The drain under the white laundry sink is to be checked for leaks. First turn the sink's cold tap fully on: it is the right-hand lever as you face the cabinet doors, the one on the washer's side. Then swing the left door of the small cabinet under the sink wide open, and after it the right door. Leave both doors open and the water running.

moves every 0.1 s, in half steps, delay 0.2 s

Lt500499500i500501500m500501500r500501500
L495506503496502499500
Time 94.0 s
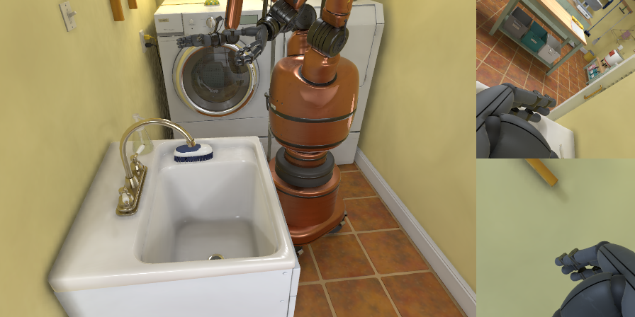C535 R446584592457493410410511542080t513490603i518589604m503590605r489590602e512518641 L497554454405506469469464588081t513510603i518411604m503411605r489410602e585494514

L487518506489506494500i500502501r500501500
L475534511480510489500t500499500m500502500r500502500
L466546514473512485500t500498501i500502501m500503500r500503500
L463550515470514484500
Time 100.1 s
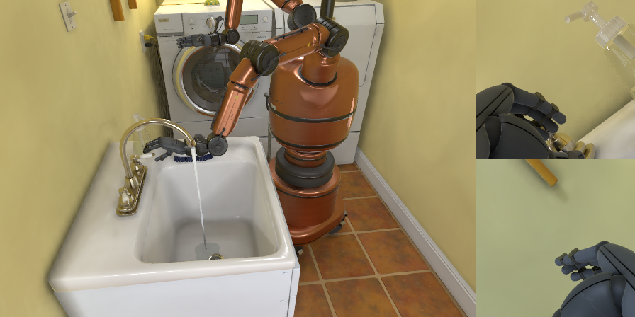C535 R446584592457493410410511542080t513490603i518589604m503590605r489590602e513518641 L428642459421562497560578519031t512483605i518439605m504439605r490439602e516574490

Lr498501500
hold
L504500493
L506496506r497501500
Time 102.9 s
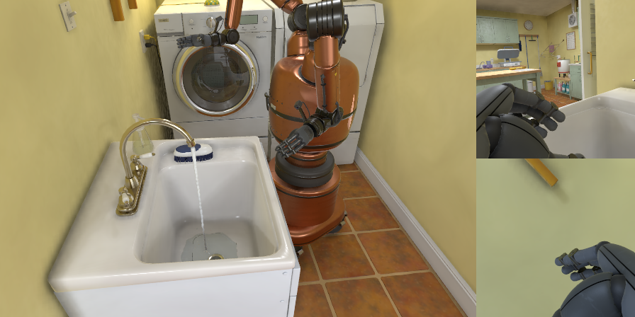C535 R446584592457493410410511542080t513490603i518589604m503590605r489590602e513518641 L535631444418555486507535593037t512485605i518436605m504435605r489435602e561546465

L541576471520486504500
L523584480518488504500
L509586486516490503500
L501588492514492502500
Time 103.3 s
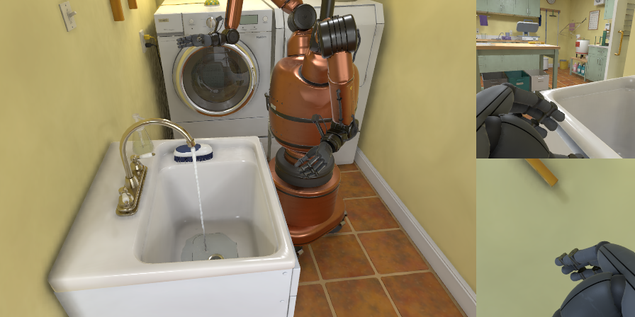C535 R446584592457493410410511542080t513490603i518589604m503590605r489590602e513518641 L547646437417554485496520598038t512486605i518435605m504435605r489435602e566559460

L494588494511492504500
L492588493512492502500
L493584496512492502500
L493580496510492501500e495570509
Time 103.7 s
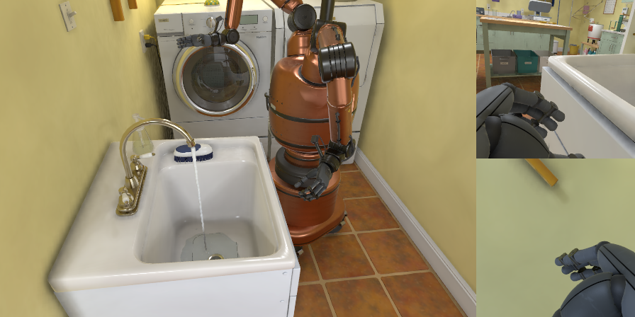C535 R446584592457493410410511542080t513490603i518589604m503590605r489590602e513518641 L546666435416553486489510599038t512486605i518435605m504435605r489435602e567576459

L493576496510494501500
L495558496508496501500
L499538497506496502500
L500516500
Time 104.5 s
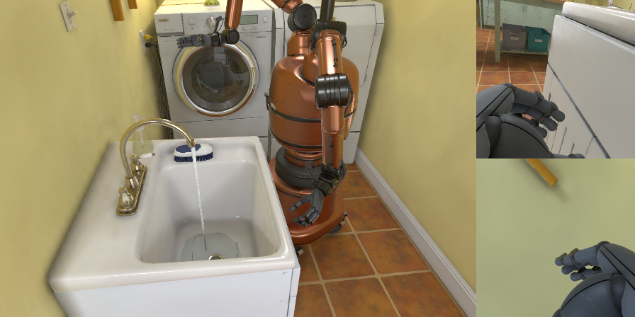C535 R446584592457493410410511542080t513490603i518589604m503590605r489590602e512518641 L545687433416552486483500599038t512486605i518435605m504435605r489435602e567591462

R500508500e500508500 L500508500e498508499
R500522500e500524500 L500522500e498522499
R500538500e500538500 L499538502e500536500
R500548500e496546499 L500548500e500548500
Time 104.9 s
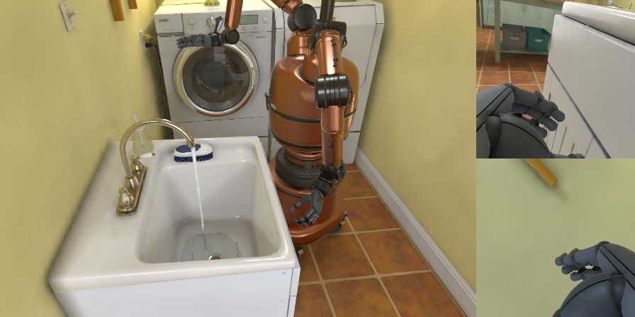C535 R446586592457493410410511542080t513490603i518589604m503590605r489590602e512520641 L545688433416553486483500599038t512486605i518435605m504435605r489435602e567594462

R500550500e494548498 L500550500e499550502
R500544500e496544501 L500544500e500544500
R502538501e500540500 L500538500e500538500
R502536501e502538501 L502536501e500536500
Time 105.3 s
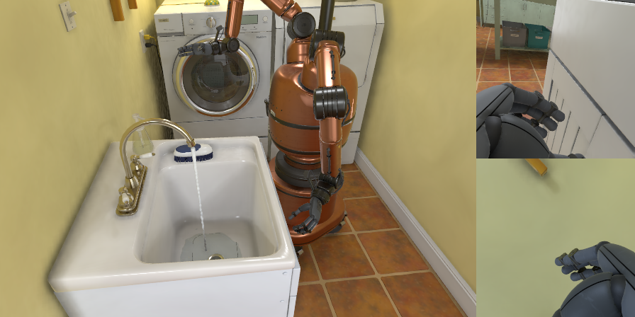C535 R446596591457493410410511542080t513490603i518589604m503590605r489590602e511531641 L544699433416553486483500599038t512486605i518435605m504435605r489435602e567604462

R500540500e500540500 L502540501e500540500
R500540500e500540500 L500538500e500538500
R500530500e506532500 L500528500e499528497
R502514501e510518501 L500514500e499514497
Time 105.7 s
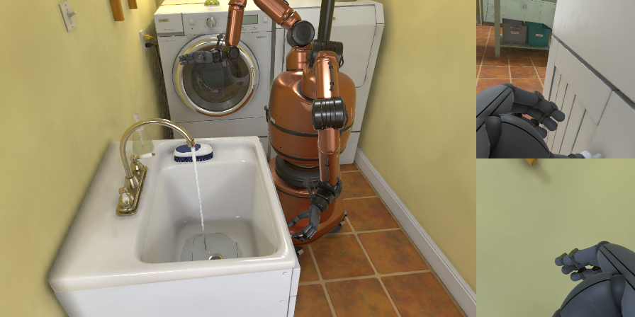C535 R446605591457493410410511542080t513490603i518589604m503590605r489590602e511539641 L545708433416553486483500599038t512486605i518435605m504435605r489435602e567613462

hold
R500498500
hold
hold
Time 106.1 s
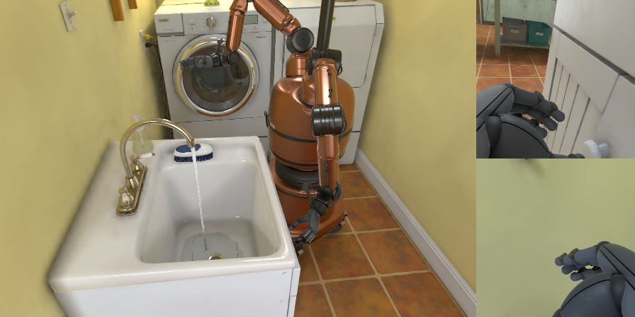C535 R446608592457493410410511542080t513490603i518589604m503590605r489590602e513542641 L545710433416553486483500599038t512486605i518435605m504435605r489435602e567615462

L491506501
L480514502
L475516500
L475516500
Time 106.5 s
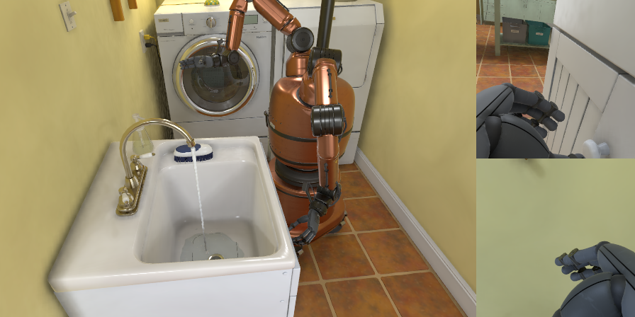C535 R446608591457493410410511542080t513490603i518589604m503590605r489590602e512542641 L543711433416553486483500599038t512486605i518435605m504435605r489435602e566616462

L474518502
L474518502
L477516501
L480514502
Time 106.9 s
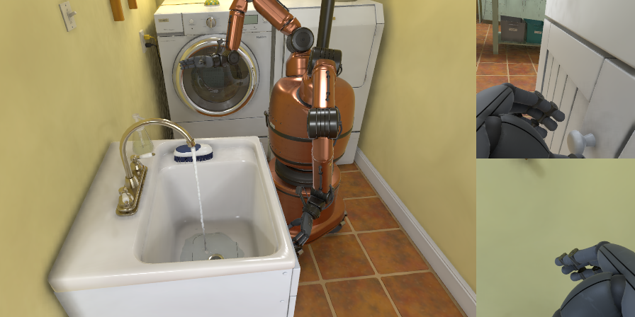C535 R446608591457493410410511542080t513490603i518589604m503590605r489590602e512542641 L537715433416552486483500599038t512486605i518435605m504435605r489435602e564619464

L489506501
L496500499
hold
Lt501494500i500505500m500505500r500505500
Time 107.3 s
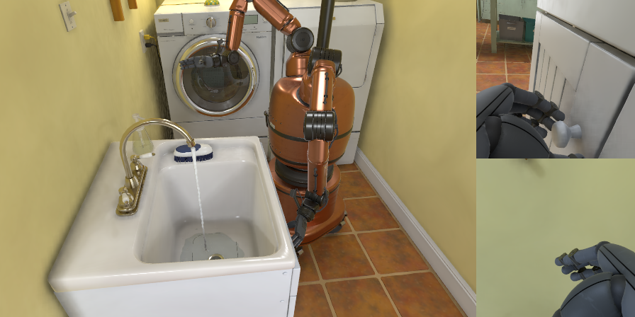C535 R446608591457493410410511542080t513490603i518589604m503590605r489590602e512542641 L534718434416553486483500599038t512486605i518435605m504435605r489435602e563621465

hold
Li500505500m500505500r500505500
Lt500495500i500505500m500505500r500505500
Lt500495500i500504500m500505500r500505500
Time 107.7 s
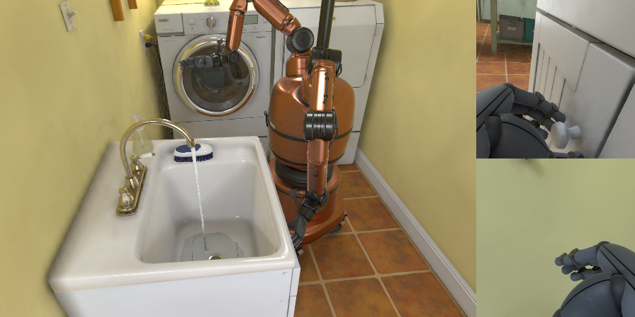C535 R446608591457493410410511542080t513490603i518589604m503590605r489590602e512542641 L534718434416553486483500599029t513481605i518439605m504440605r489439602e562621465

Lt500495500i500504500m500505500r500505500
Lt500495500i500505500m500505500r500505500
Lt500495500m499500500r500505500
L499500502t500495500i500505500m500499500r500505500
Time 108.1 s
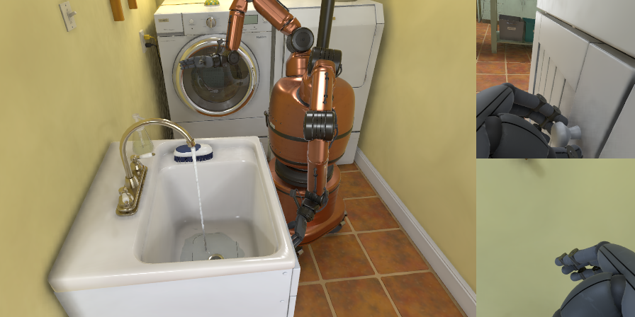C535 R446608591457493410410511542080t513490603i518589604m503590605r489590602e512542641 L534718434416553486483500599019t513476605i518444605m504444606r489445602e562621465

Lt500499499i500501500m500502499r500505500
Lt500494498i500503499m500504499
Lt500491496i500504498m500505498
L502500501t500490497i500505498
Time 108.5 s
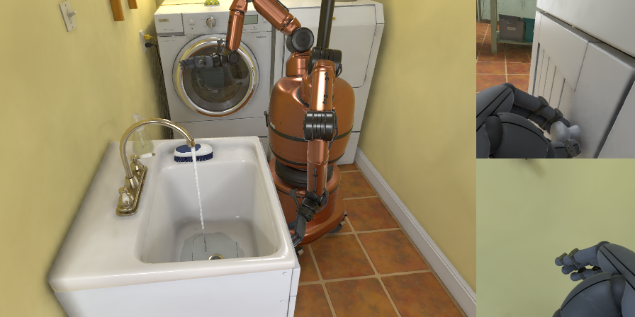C535 R446608591457493410410511542080t513490603i518589604m503590605r489590602e512542641 L534718434416553486483500599014t513472605i518448605m503445606r489451602e562621465

L511500499500502500500m500504499
L521498501500506500500i499506498
L534498499501508498500t501493498i499507498m500504499
L545500498501510498500t501492497m501505498
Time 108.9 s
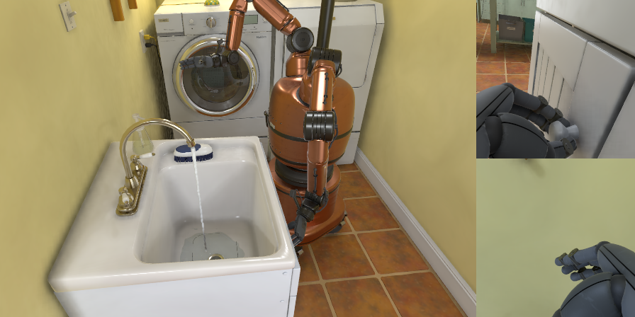C535 R446608591457493410410511542080t513490603i518589604m503590605r489590602e512542641 L535718434416552487485500599007t513468603i518449605m503447605r489452602e563621465

L558500496500514500500i500508498
L568500491500516500500t500494498i500506498
L572498486500518500500t500493497i500507497
L571498483500518500500
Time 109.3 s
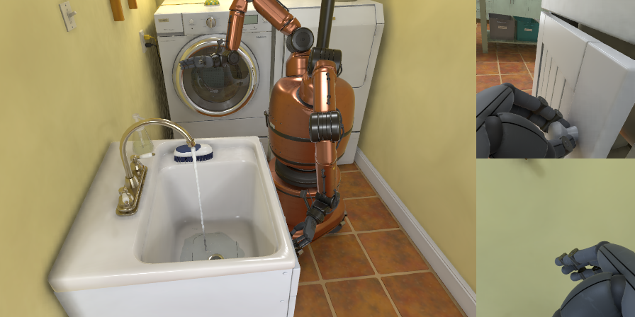C535 R446608591458493410410511542080t513490603i518589604m503590605r489590602e512542641 L545718433415553495494500600005t514466603i518450605m504448605r489452602e570622464

L570498479500518500500
L567498476500518500500t502492497i499507498
L556498476499514502500
L542498482497510501500
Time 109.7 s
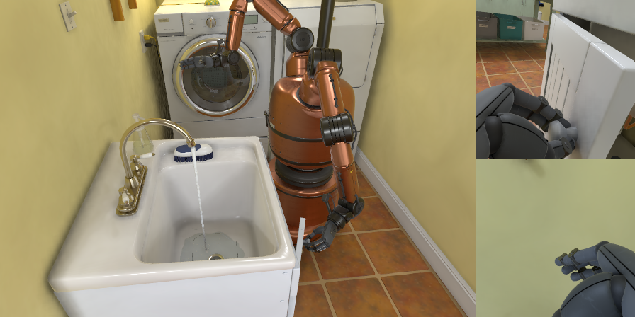C535 R446608591457493410410511542080t513490603i518589604m503590605r489590602e512542641 L560718429416553507508500600006t511467603i518450604m504447605r489452602e580626465

L524498491498506499500
hold
Lt505492497i499509497m500506497r500501500
hold
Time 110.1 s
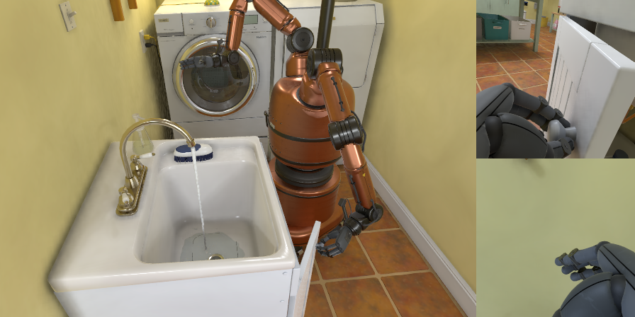C535 R446608591457493410410511542080t513490603i518589604m503590605r489590602e512542641 L568718426416553513516500599006t511467602i518449605m504447605r489452602e585629466

Lt504494498i500507498m500505498
L504498501t501498500i500502500m500502500r500499500
L504498499t500501500i500499500m500499500r500498500
L507498498t500503500i500497500m500497500r500496500
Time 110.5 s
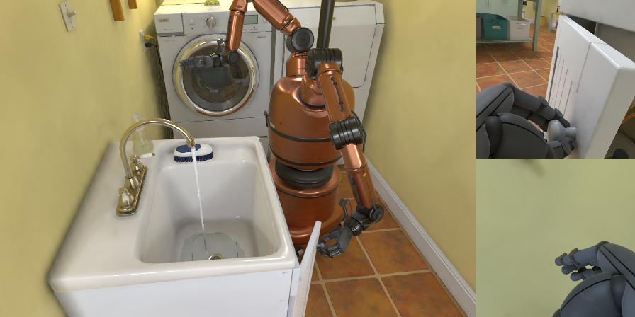C535 R446608591457493410410511542080t513490603i518589604m503590605r489590602e512542641 L568718426416553513516500599007t511467602i518449605m503447605r489453602e585629466

L507500498500500500500t501500500i500501500m500500499r500499500
L505500497t501502500i500499499m500499499r500498500
L505498497t501509501i499495500m501495500r500492500
L507498498t502515502i499490500m500492500r500491500
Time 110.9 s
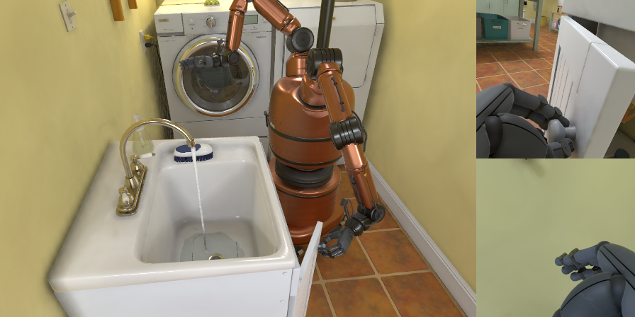C535 R446608591457493410410511542080t513490603i518589604m503590605r489590602e512542641 L569718426416553513516500599010t510468602i518446605m503444606r489450602e586629466

L511496497t502516502r500491500
L522490497501494498500t502517501i500492500r500492500
L536484499499486496500t501509500i500497500m500497500r500493500
L546478521499476496500t500503500m500499500
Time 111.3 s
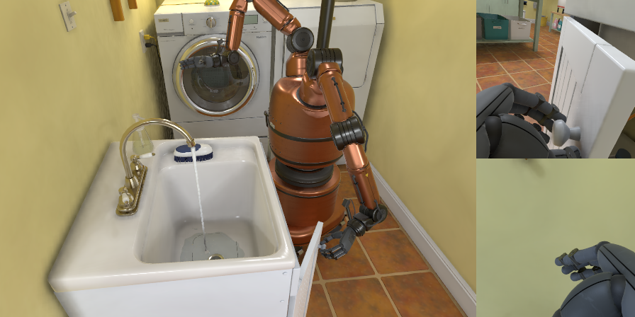C535 R446608591457493410410511542080t513490603i518589604m503590605r489590602e512542641 L571717425416553513515500599033t512482604i517437605m503437606r489441602e587628466

L543474550499468496500t500498500e495460484
L528474575501466498500e490462486
L507476587500466500500
L474482580500464500500
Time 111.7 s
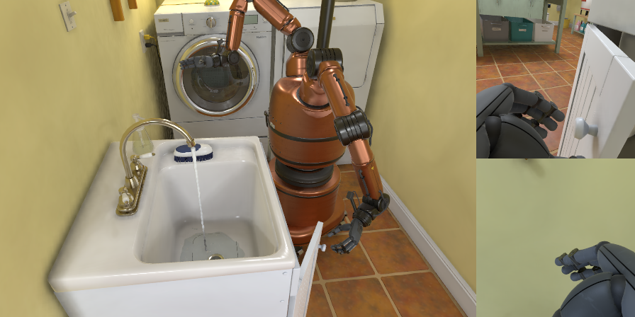C535 R446608591457493410410511542080t513490603i518589604m503590605r489590602e512542641 L580712432417556496495500600040t513487604i517435605m503435606r489435602e587620463

L445484570500464500500
L425486555500466500500
L414488545501466503500
L412490532501468503500
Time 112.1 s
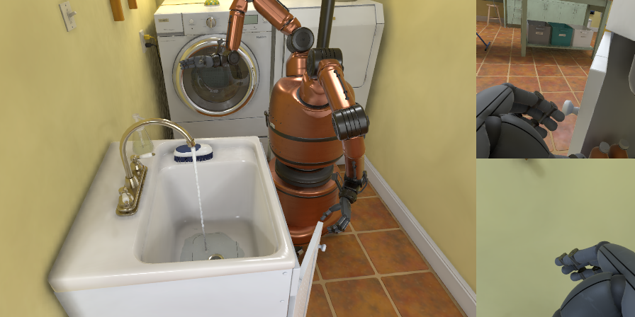C535 R446608591457493410410511542080t513490603i518589604m503590605r489590602e512542641 L570708449423556471465501594038t513486604i517435605m503435606r489435602e582616461

L412490517500468500500
L427492486500468500500
L442496458500472500500
L457498444500478500500
